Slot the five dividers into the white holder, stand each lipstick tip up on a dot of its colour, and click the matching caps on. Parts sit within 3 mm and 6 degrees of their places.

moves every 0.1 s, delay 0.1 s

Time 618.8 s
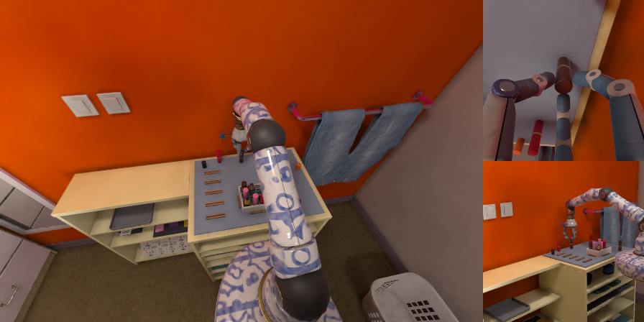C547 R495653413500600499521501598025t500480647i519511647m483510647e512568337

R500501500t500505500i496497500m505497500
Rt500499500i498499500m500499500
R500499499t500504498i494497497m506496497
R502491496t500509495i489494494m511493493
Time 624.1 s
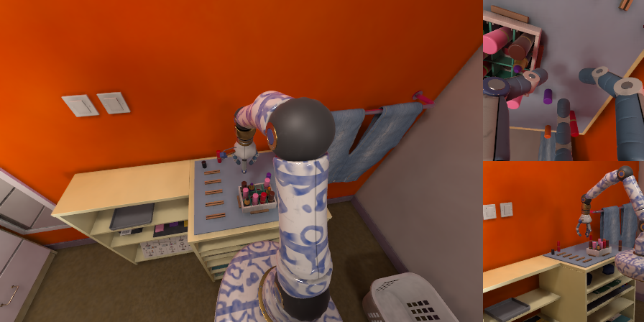C547 R496640380500600509502491600044t500470647i526515647m474515647e518537304

R462502541505493501500
R462504541506492500500
R462505541506492500500
R462507540505493501500
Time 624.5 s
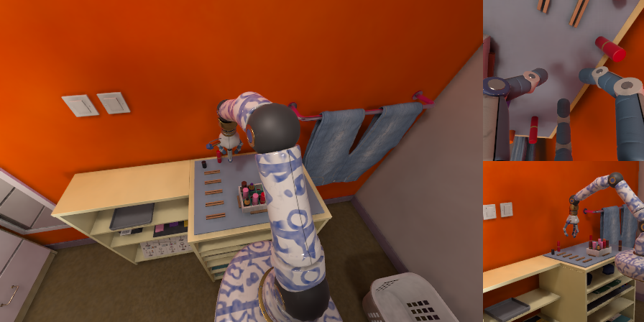C547 R480641397498599515491485598044t500470647i526515647m474515647e511545316

R465509538505493501500
R475510529504495500500
R484510520503497500500
R492506510502498501500
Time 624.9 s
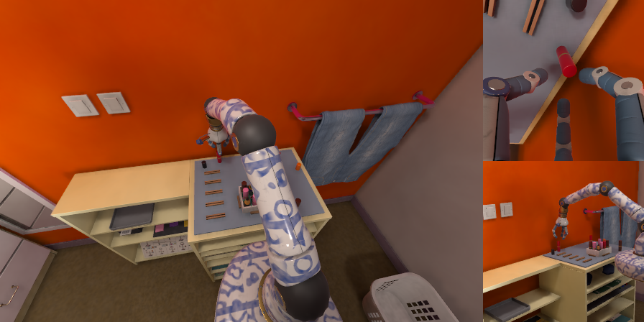C547 R467646411496598520483480597044t500470647i526515647m474515647e502560328

R497502504
hold
R500500500501500500500
hold
